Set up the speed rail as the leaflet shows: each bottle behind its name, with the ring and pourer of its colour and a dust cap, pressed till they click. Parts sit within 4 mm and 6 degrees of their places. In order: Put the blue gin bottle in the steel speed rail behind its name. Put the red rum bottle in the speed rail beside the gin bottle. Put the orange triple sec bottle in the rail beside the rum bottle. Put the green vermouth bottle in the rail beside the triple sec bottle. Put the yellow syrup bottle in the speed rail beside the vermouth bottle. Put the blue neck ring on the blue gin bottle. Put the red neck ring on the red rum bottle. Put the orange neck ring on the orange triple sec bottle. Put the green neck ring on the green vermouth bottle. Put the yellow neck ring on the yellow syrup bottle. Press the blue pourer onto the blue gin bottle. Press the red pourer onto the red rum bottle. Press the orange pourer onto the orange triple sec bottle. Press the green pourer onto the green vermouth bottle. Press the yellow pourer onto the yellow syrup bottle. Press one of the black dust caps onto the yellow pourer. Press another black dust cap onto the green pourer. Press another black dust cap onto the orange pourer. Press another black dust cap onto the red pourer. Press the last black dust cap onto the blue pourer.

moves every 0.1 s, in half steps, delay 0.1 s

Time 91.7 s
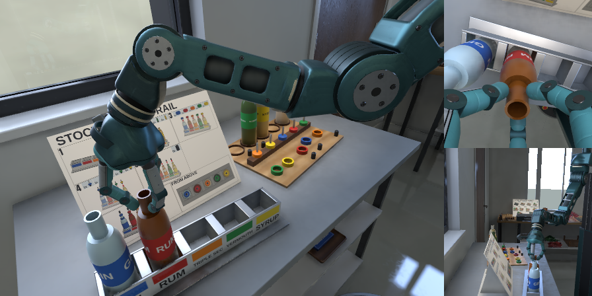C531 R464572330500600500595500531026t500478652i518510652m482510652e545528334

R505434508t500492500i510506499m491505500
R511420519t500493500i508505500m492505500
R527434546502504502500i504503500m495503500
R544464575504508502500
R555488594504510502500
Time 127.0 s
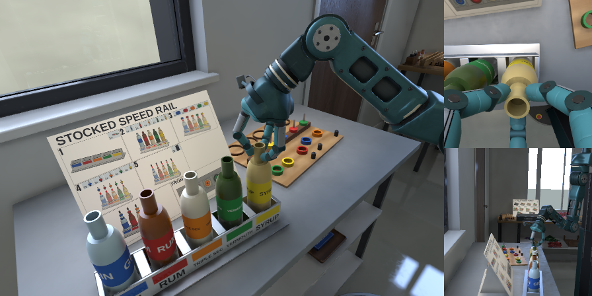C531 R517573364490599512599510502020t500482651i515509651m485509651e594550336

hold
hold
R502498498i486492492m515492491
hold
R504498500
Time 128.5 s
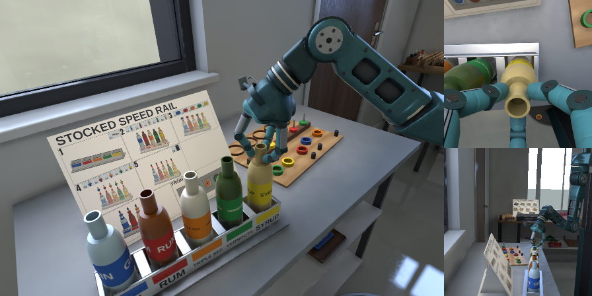C531 R517573364489599512599510502025t500479652i518510652m483510651e594550336

R502442504t500492500i508504500m493504500
R507432512t500497501i503502501m497502501
R523452536498496498500t500494501i506503501m494504501
R539484563498492496500t500494501i505503501m494503501
R552508582496492496500t500495500i505503500
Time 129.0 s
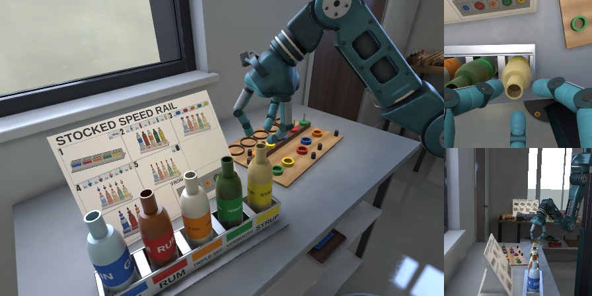C531 R521561369489599511599510504042t500471653i525514652m475514652e589549341

R559518590496492496500
R559526594498492496500
R557530594498494496500
R555536592498498496500
R553542590498502496500
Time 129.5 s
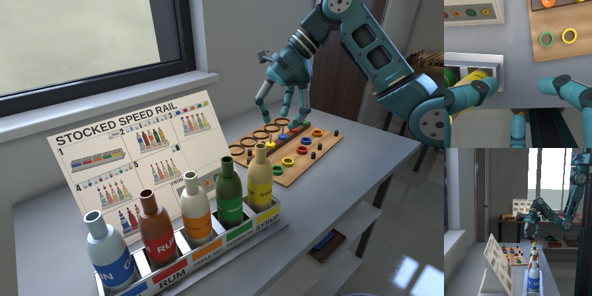C531 R535566392491599507599508510050t500467653i529517652m472516653e592548348

R551548588498504496500
R551548588498504496500
R551548588498504496500
R551548588498504496500
R551548587498504496500
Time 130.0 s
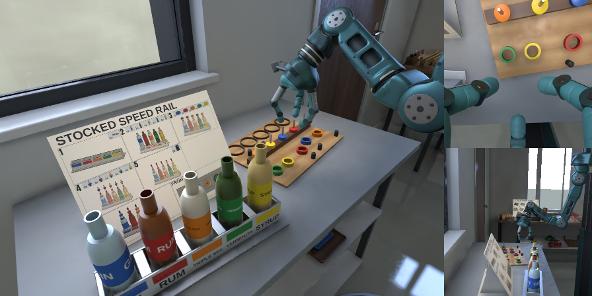C531 R549579415494600504600505507050t500467653i529517652m472516653e593546358

R553548586500506496500
R555548586500512496500
R555548586498518496500
R555548586498522496500
R554548584498522496500
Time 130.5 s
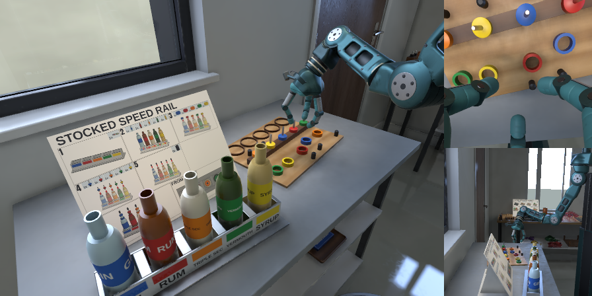C531 R563592437498600501600502497050t500467653i529517652m472516653e596540373

R550550579498520498500
R543552569500518498500
R525548542
R509540515
R500522500
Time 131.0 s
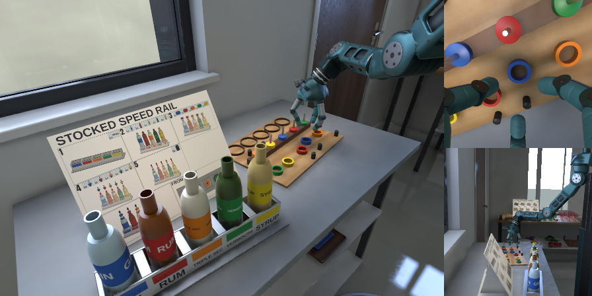C531 R573605453500600499599500483050t500467653i529517652m472516653e598530387

hold
R500500500500502500500
hold
R500500500500500500500
hold
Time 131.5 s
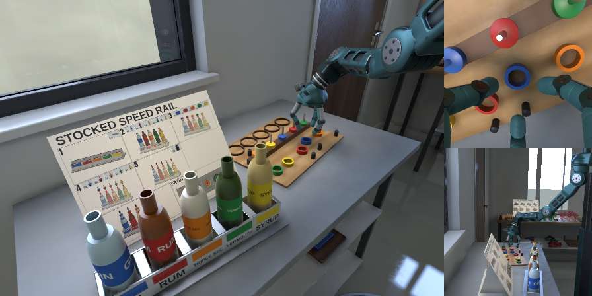C531 R573606453500600500598500482050t500467653i529517652m472516653e598530387

hold
hold
R500510500e500510500
R500526500e500524500
R500536500e500536500
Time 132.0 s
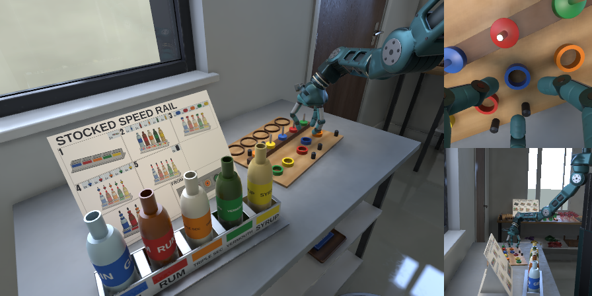C531 R573608453500600500599500483050t500467653i529517652m472516653e598533387

R498532500e500536500
R500520500e500524500
R500508500
hold
hold
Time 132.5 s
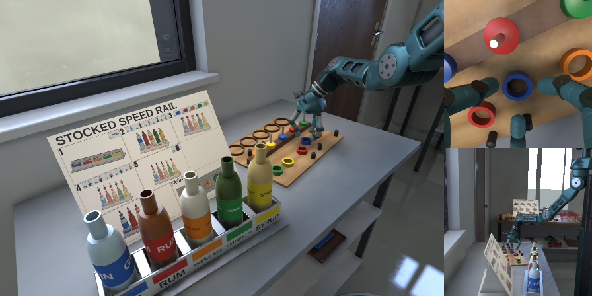C531 R573614453500600500598500483050t500467653i529517652m472516653e598537387

hold
R500502500t500501500m501500500
R498512500t500502499i498499499m502499499
R498524502500500498500t500507498i491495497m509495497
R498530502t500501500i499499500m501499500
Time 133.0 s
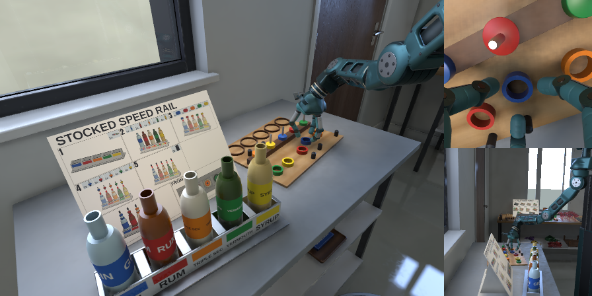C531 R573616453500600500598500483044t500470652i526515651m474515652e597536389

R498528502t500506499i493496498m507496498
R500518500t500498501i502501502m497502502
R500506500
Ri503502502
Rt500502500i499499500m502499500
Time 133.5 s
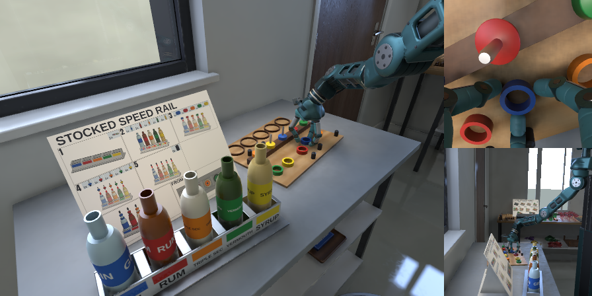C531 R573620454501600500598499483043t500470652i525515653m475515652e597534391

Rt500504500i495497500m504497500
Rt500504500
Rt500504500i496497500m504497500
Rt500503499i496498498m504498498
Rt500509496i488493494m512493494
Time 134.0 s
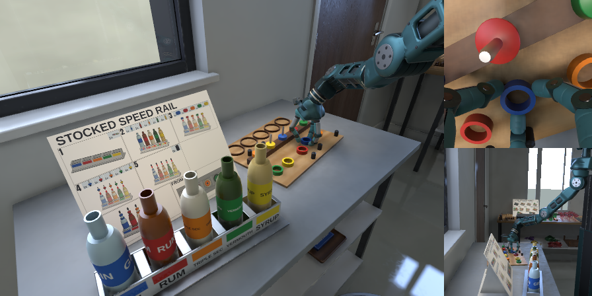C531 R573620454501600500598499483036t500474653i523513653m477513653e597534391

Rt500514494i481489490m519489490
Rt500516493i480488489m520488489
R500496500t500515494m519489490
R500484500
R498466498i481489490
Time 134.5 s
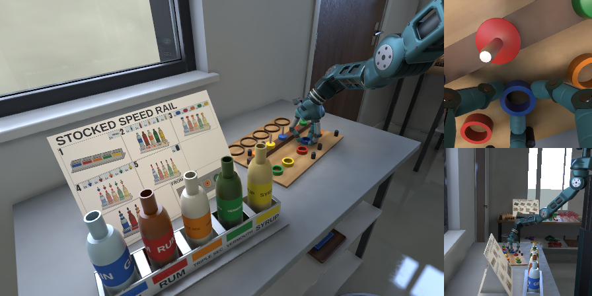C531 R573619454501600500599499483033t500475652i521512652m479512652e597535390

R487442487500498500500
R472428470500494500500
R452436447500488500500
R437452428498484500500
R428462419498482500500
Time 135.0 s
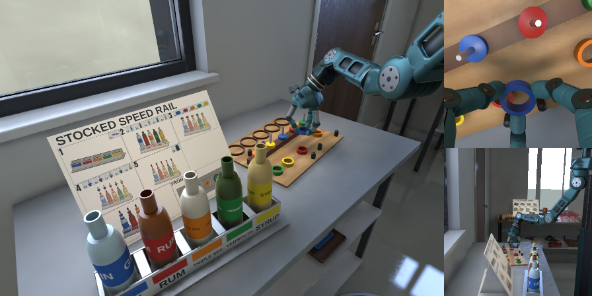C531 R564604444500600500600500490033t500475652i521512652m479512652e594544377

R426464419498482500500
R426464421498482500500
R426466423498482500500
R424464423500482500500
R422464424500482500500
